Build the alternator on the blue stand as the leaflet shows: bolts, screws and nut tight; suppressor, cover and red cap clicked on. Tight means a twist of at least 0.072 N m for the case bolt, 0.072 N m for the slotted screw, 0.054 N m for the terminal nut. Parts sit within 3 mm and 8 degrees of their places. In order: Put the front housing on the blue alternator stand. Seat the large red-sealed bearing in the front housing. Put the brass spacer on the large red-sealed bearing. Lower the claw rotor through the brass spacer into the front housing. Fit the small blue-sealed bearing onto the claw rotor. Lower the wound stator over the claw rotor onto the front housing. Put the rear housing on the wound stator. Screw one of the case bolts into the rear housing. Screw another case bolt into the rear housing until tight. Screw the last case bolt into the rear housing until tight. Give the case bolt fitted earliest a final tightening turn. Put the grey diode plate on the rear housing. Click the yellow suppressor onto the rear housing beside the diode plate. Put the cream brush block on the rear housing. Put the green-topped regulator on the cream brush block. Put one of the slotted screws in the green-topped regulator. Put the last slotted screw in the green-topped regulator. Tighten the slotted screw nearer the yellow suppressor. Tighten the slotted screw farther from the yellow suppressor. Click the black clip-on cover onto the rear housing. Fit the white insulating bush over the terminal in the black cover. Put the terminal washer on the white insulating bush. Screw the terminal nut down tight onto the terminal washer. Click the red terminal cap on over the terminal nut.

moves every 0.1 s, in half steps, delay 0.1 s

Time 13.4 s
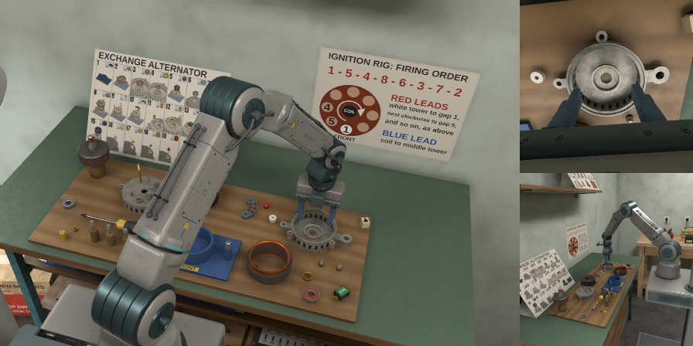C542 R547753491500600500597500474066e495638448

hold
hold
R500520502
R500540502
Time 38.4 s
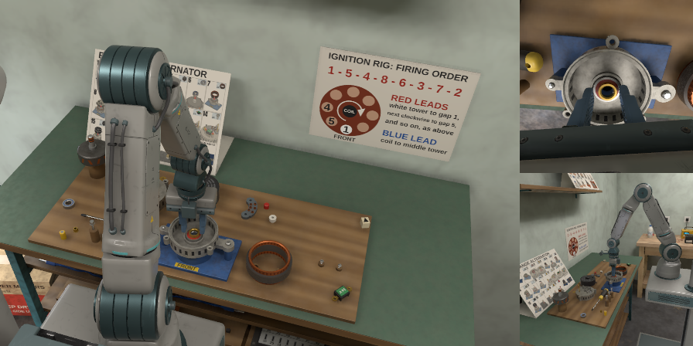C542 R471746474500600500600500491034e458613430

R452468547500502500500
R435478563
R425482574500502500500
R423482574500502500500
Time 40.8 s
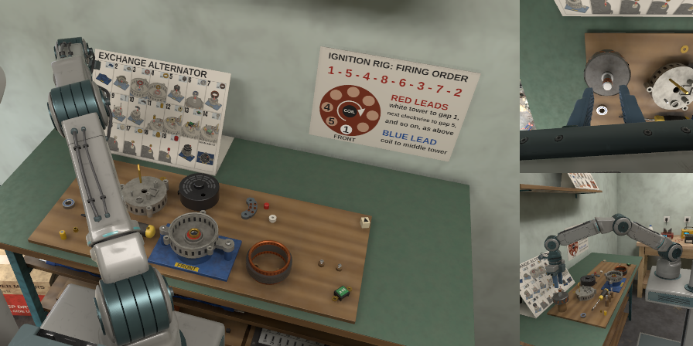C542 R394727543500600500599500483034e422651462

hold
hold
R502516500
R502534500
R502544500
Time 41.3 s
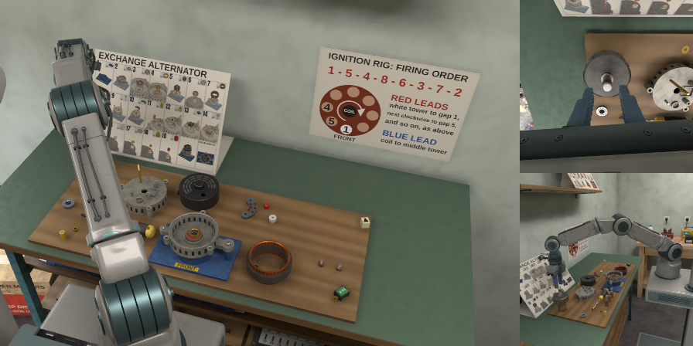C542 R394729543500600500599500483034e422652462

R502538500
R501528498
R500516500
hold
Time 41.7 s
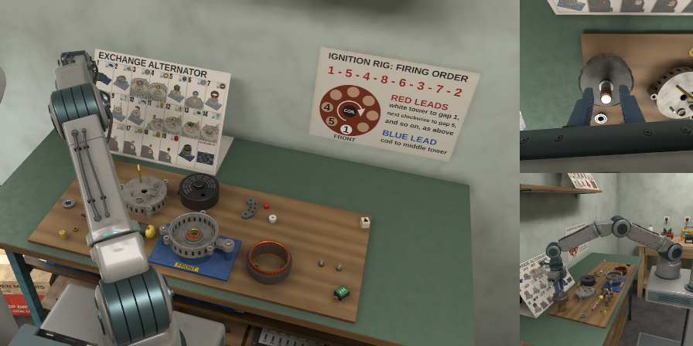C542 R395736543500600500599500483034e421654463

R500502500
R500500500500500500473
hold
hold
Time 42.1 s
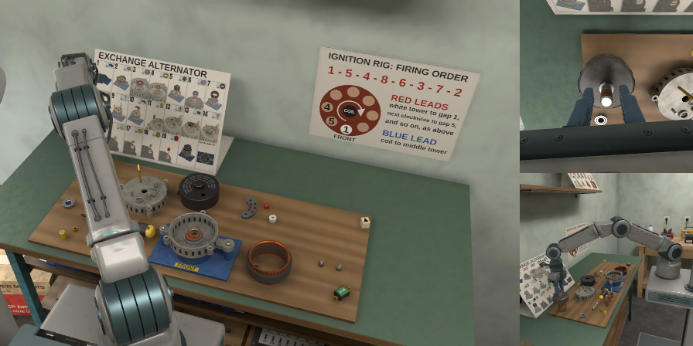C542 R395737543500600500599500483034e421655463

hold
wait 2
R500482500
R500464500
R500442500
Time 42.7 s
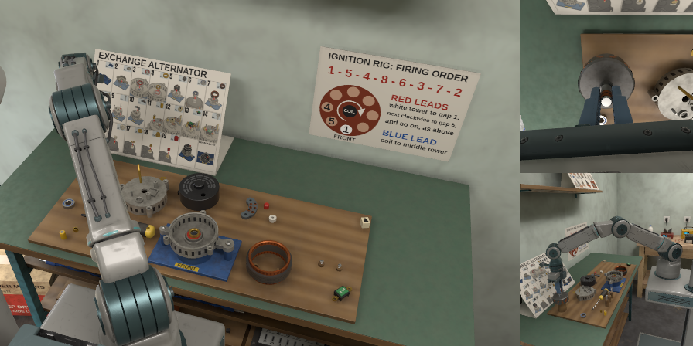C542 R395737543500600499599500483015e421654463

R502430500
R501422498
R502428500
R506434492
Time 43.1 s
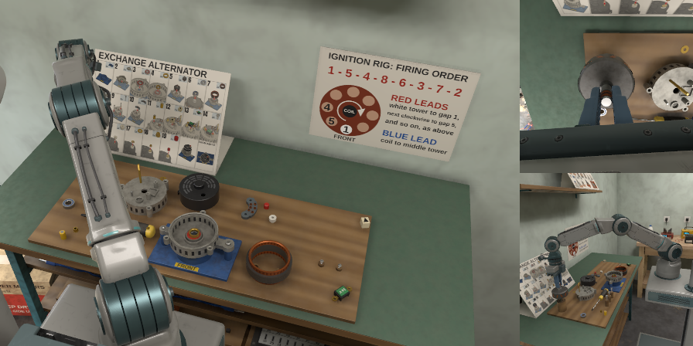C542 R395726543500600499599500483015e422651462

R519448483
R535456467500502500500
R552464450e517428453
R563466437500502500500
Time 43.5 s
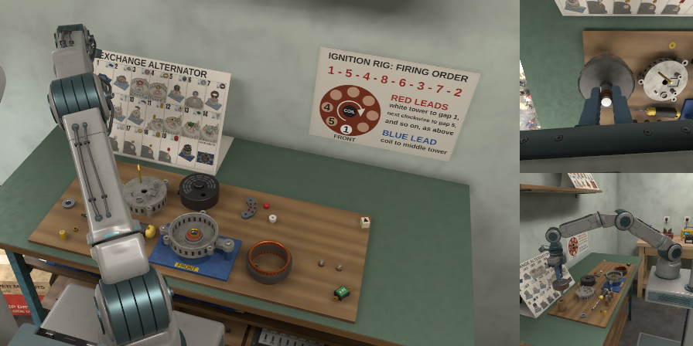C542 R398717541500600500598500483015e424644458

R566466432500502500500
R565468437500504500500
R558470443
R548474451
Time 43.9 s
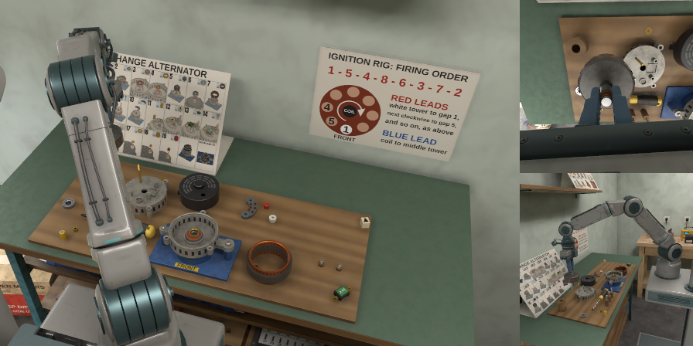C542 R411712528499600500598501481015e430628446

R541478457
R535482467500502500500
R535486467
R541490459
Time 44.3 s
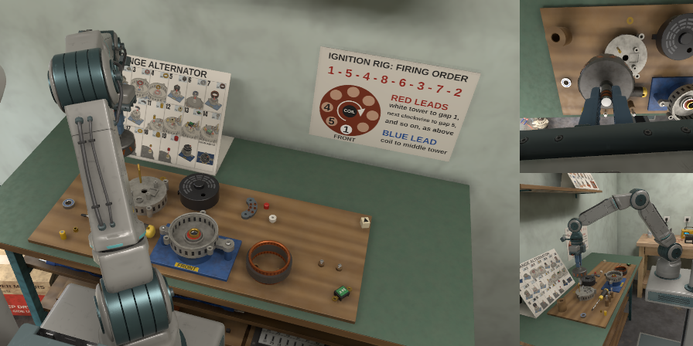C542 R420709520500600500598500480015e435621438

R555492445500502500500
R568494432
R578496423500502500500
R581496420500502500500
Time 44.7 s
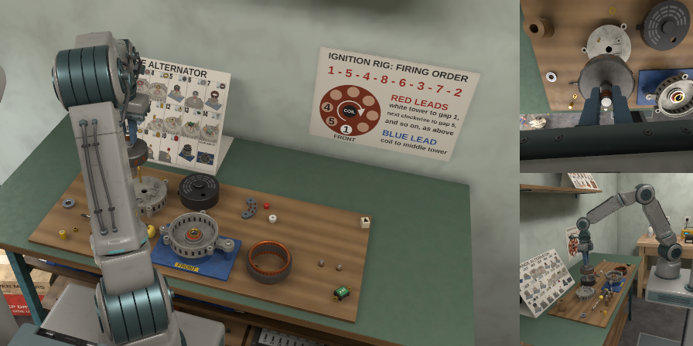C542 R431709510499600500598501479015e441614430

R581496420498504500500
R579496421
R578498423
R573496427500502498500
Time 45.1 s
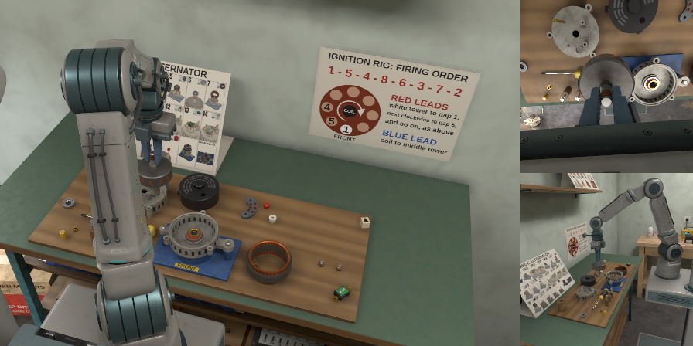C542 R448711494499600500597501477015e448608418

R568496432
R559496440500502500500
R552496450
R543496459500502500500
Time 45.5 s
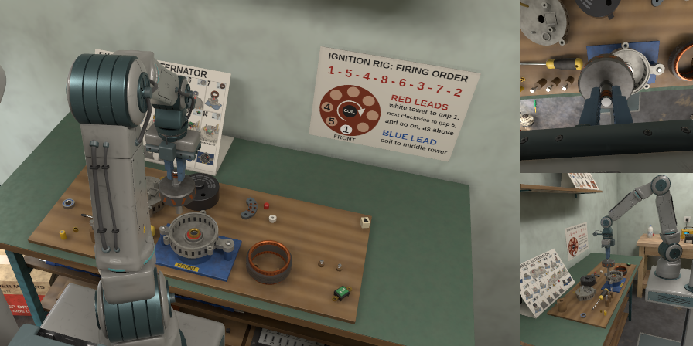C542 R463712481500600500597500476015e454605408

R535498465
R523508476500502500500
R513514486
R505514495
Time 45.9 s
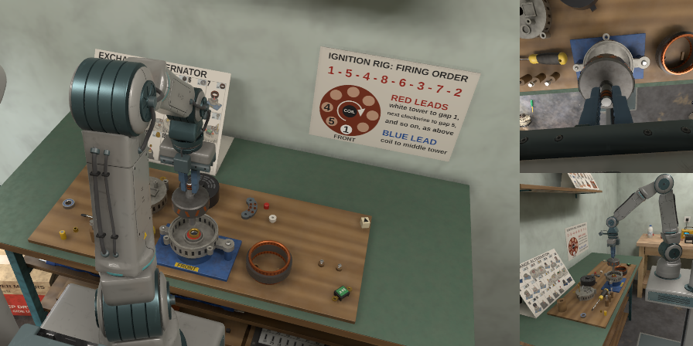C542 R470714474500600500597500475015e456604403

R501506498
R500498498
hold
hold
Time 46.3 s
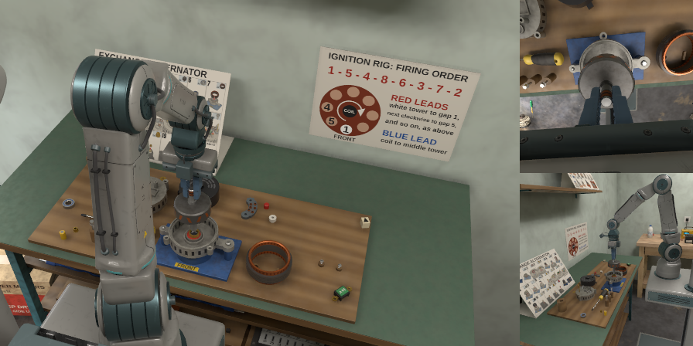C542 R471717473500600500597500474015e456604405

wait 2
R500494498
R500496500
R500500500
R500502500
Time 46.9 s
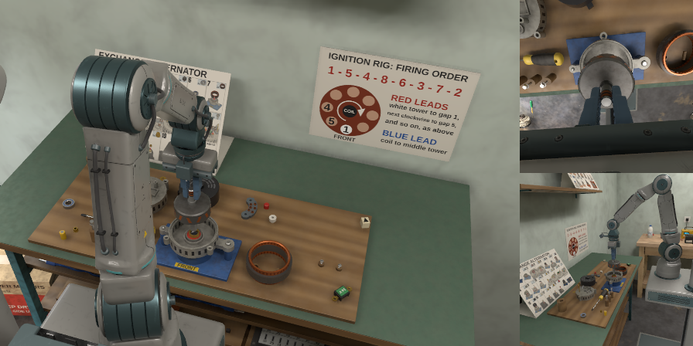C542 R471717473500600500597500474015e456604406

R500502498
R501502498
R501504498
R500504498
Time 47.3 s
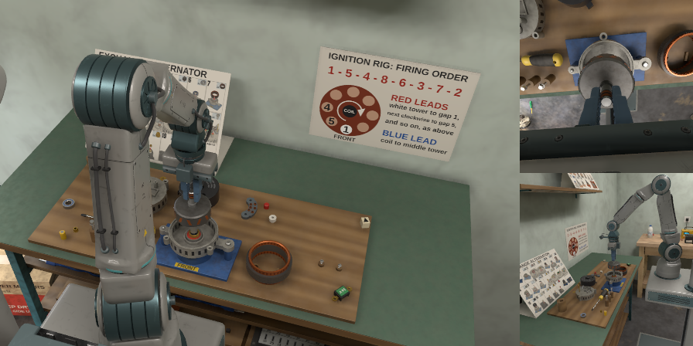C542 R471719473500600500597500474015e456604407

R500504498
R500504498
R500504500
R500504500
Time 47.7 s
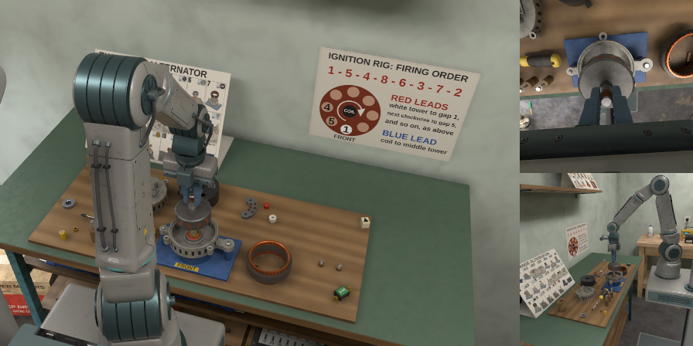C542 R471722473500600500597500474015e456605409

R500504500
R500504498
R500502500
R500502500
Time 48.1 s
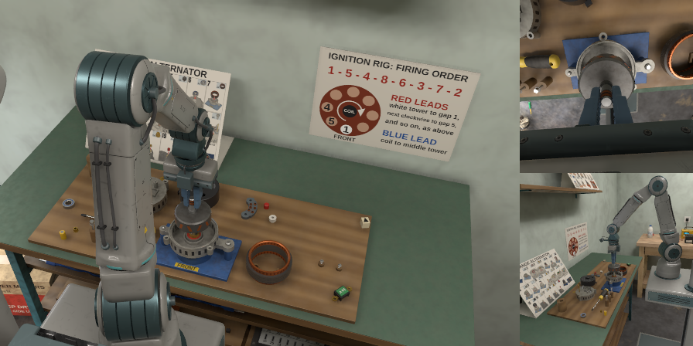C542 R471725473500600500597500474015e455605411

R500504500
R500504498
R500504500
R500504500
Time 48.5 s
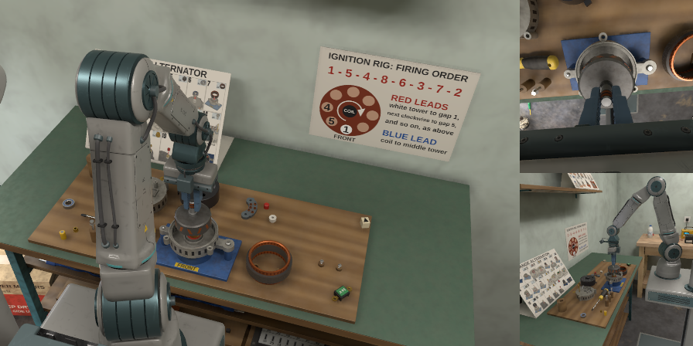C542 R471727473500600500597500474015e455606413

R502504500
R502504500
R500502498
R500504498
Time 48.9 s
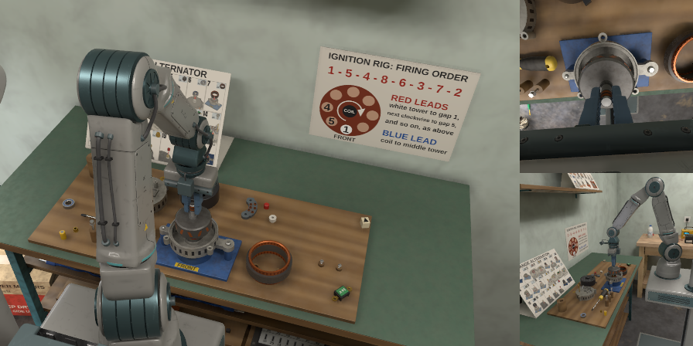C542 R471730473499600500597501474015e455607415

R500504500
R500504500
R500504500
R500504498
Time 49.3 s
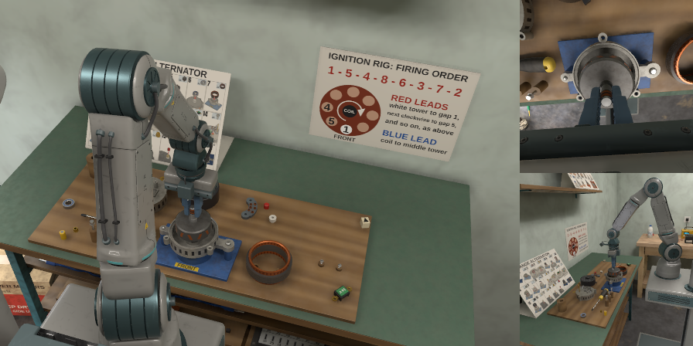C542 R471732473500600500597500474015e455607417

R501504498
R502502500
R500498500
hold
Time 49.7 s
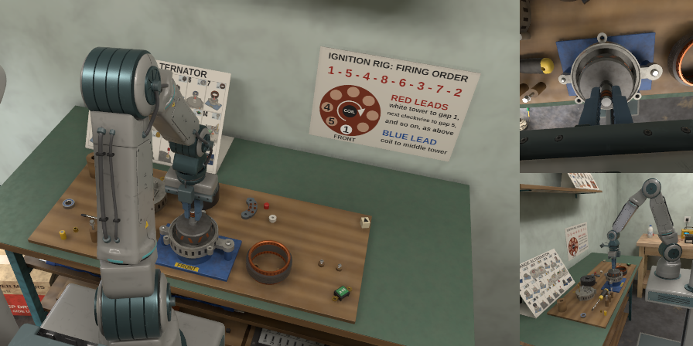C542 R471734473500600500597500474015e455608419

hold
R500492500
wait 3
R500500498500500500511
hold
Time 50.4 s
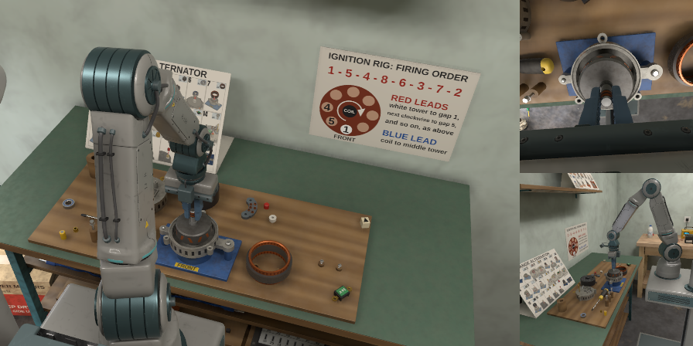C542 R471734473500600500597500474015e455608419

hold
hold
R502492500
R500468500
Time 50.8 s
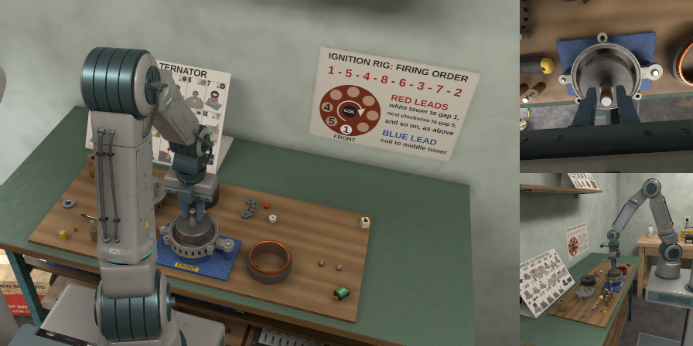C542 R471734473500600500597500474026e455608419

R494450501
R481450507
R463468517
R434492533
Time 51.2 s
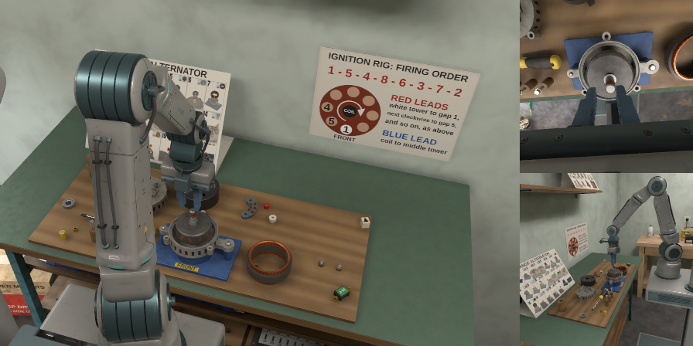C542 R469725474500600500597500474026e455606413

R413514540500500500520
R400528545
R400534545
R400538545
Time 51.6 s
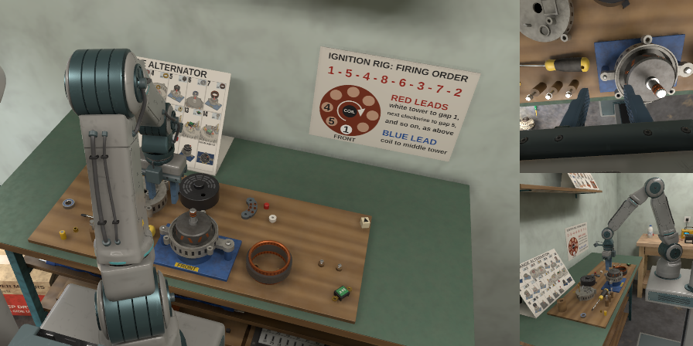C542 R451728482500600500597500474046e450608418

R400540545
R400540545
R402540545
R402540545
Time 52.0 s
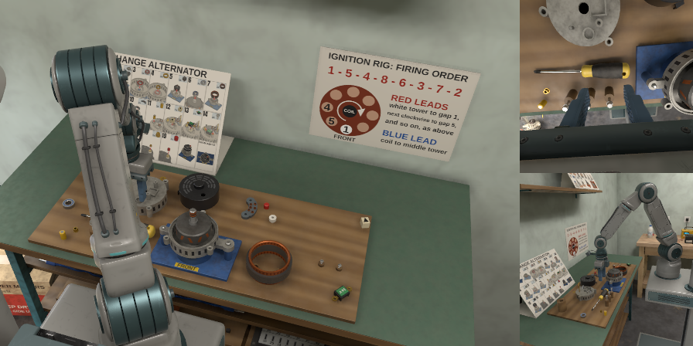C542 R430737490500600500597500474046e440614429

R402540545
R400540545
R402540545
R402538545
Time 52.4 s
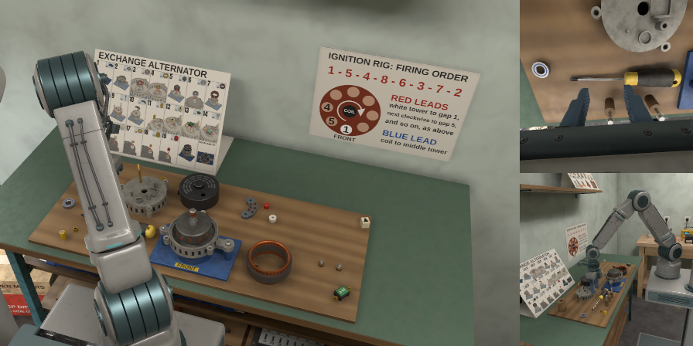C542 R409745499500600500597500474046e428623439

R403538542
R409536541
R422536536
R441534527
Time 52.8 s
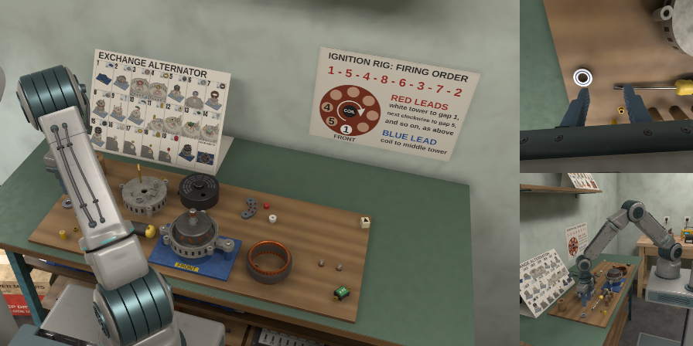C542 R389753507500600500597500474046e417635446

R463530517
R482524509
R495516503
R500508500
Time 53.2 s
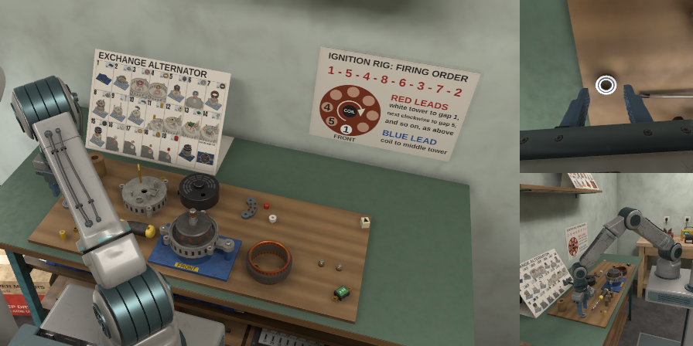C542 R382759510500600500597500474046e411643450

hold
hold
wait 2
R500518500e490512502
R500532500
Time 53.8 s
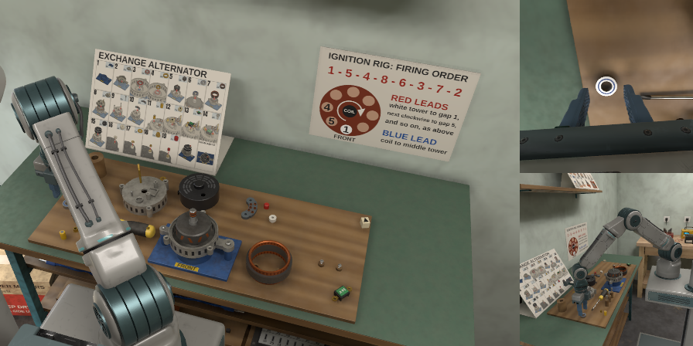C542 R382759510499600500597500474046e411643450

R500534500
R500520502
R502510500
hold
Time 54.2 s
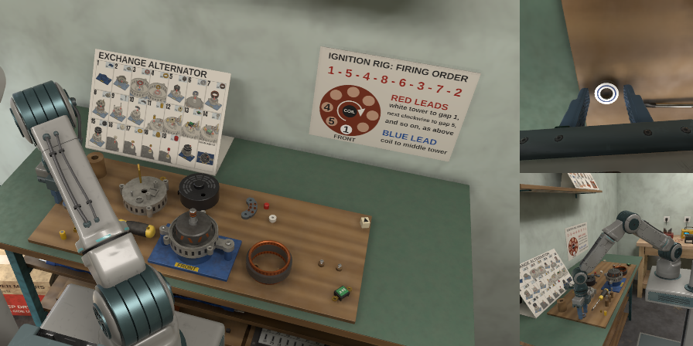C542 R382765510500600500597500474046e409647452

hold
R500498500500500500474
hold
R500500500
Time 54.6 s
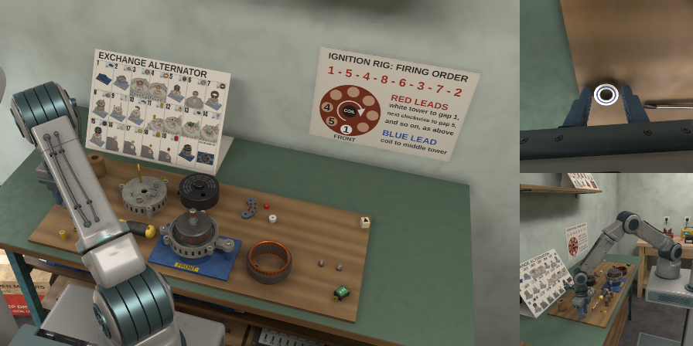C542 R382766510500600500597500474031e409647452

hold
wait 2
R507476496
R520452491
R547438480
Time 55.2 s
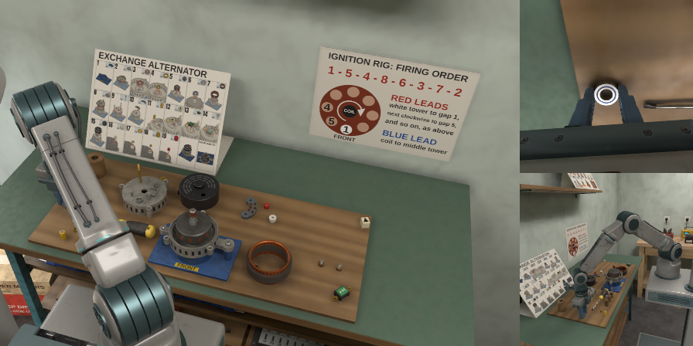C542 R382764510500600500597500474031e410646451

R570442468
R585446461
R590450457
R594456456
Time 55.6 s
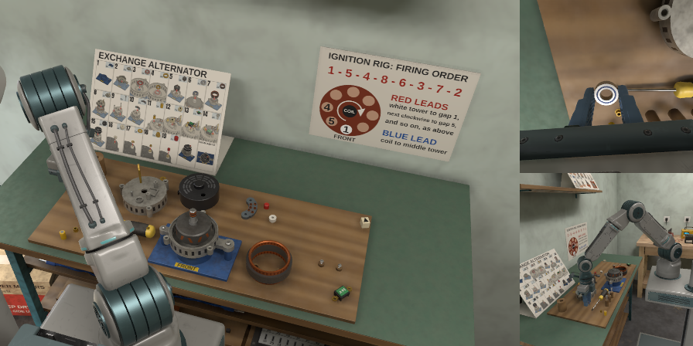C542 R395752505499600500597501474031e418633445

R597458458
R597460458
R596460456
R596460456
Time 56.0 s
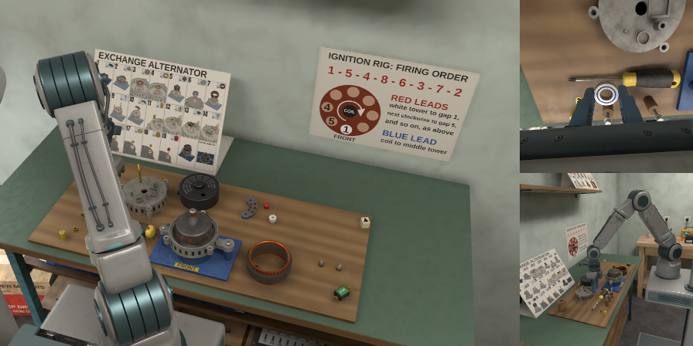C542 R415744497499600500597501474031e430622437

R594460456
R594460456
R594460456
R597460458
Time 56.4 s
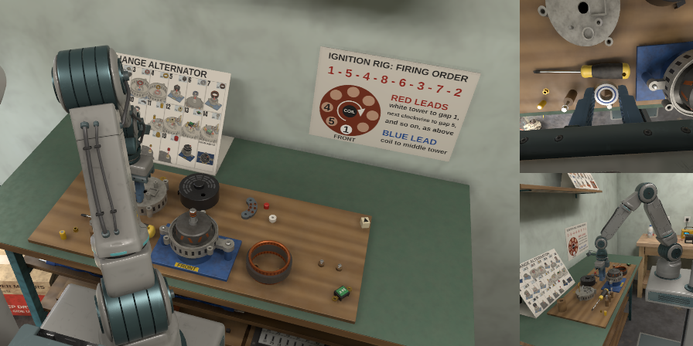C542 R435735488499600500597501474031e442613428

R597460458
R592462457
R588464458
R580468464
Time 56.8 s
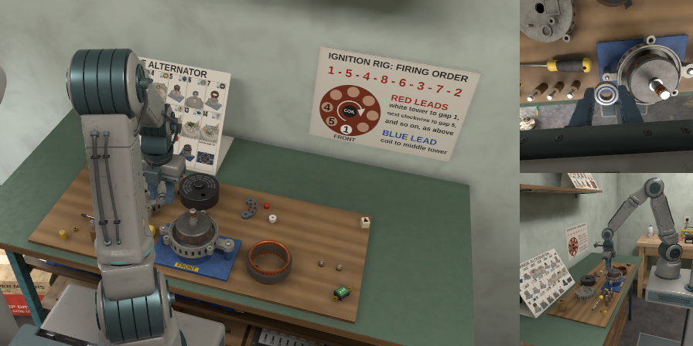C542 R455727480499600500597501474031e451607417

R567476471
R549490480
R532506486
R517516492
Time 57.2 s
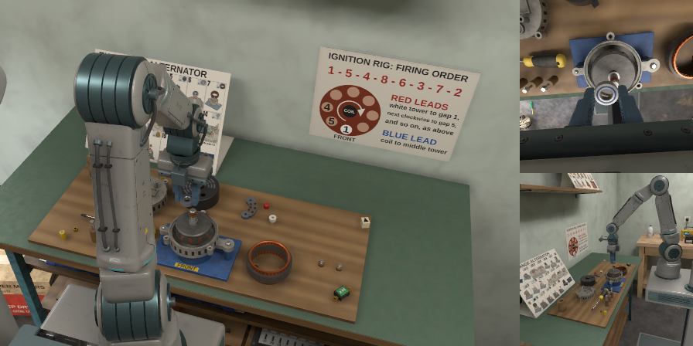C542 R469723474499600500597501474031e456605410

R507518496
hold
hold
hold
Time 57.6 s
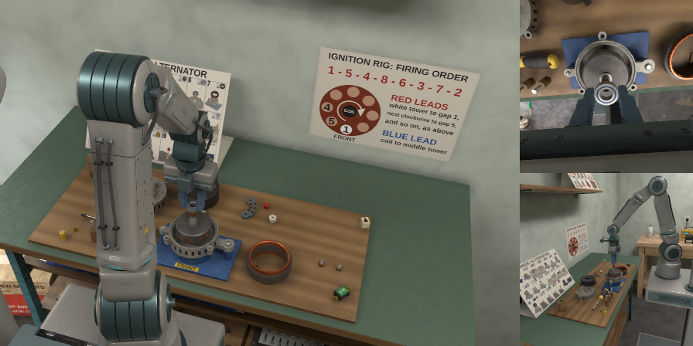C542 R471726473500600500597500474031e456606411

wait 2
R500502500
R499504502
R499506502
R500508502
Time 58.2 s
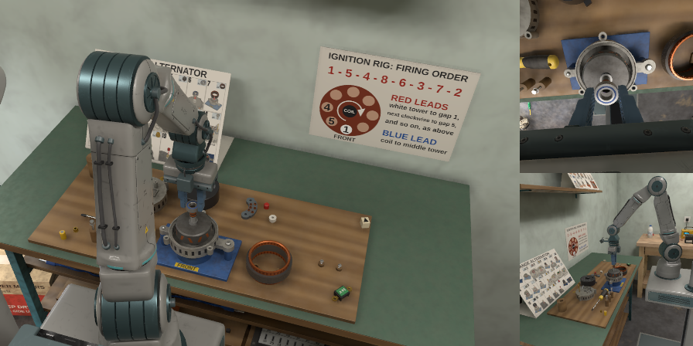C542 R471726473500600500597500474031e456606412

R500512500
R500512498
R500512500
R500512500
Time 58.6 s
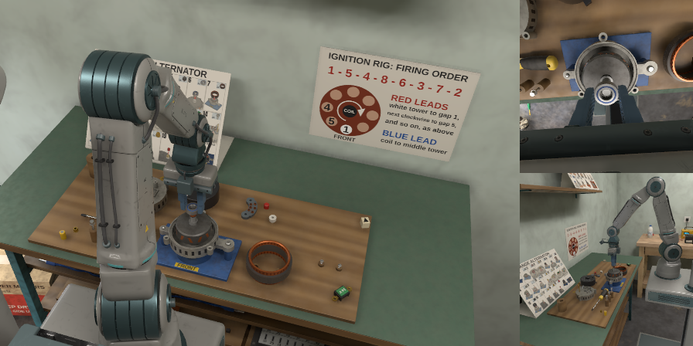C542 R471728473500600500597500474031e456606414

R500512500
R500512500
R500512500
R500512498
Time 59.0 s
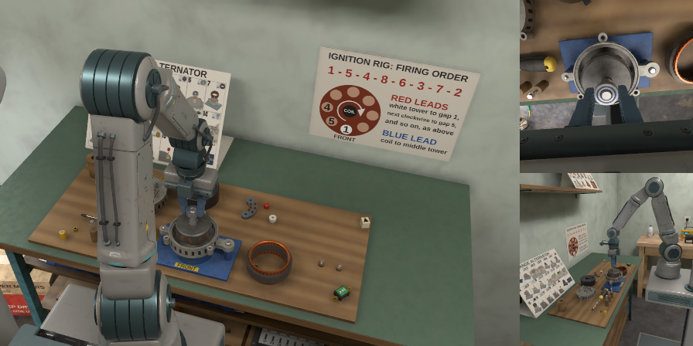C542 R471731473500600500597500474031e456607416

R500512498
R500512500
R500512500
R500510500
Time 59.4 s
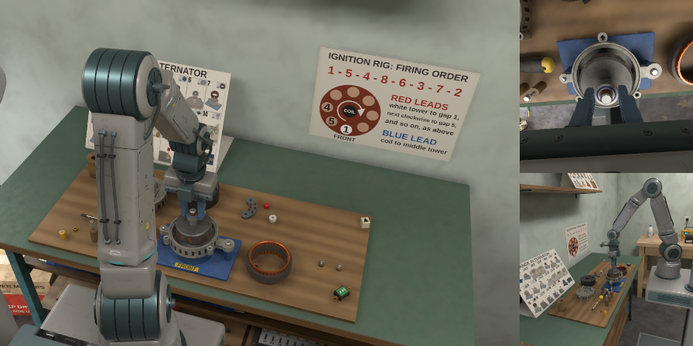C542 R471734473500600500597500474031e456608418

R500510500
R502512500
R502512500
R500510500
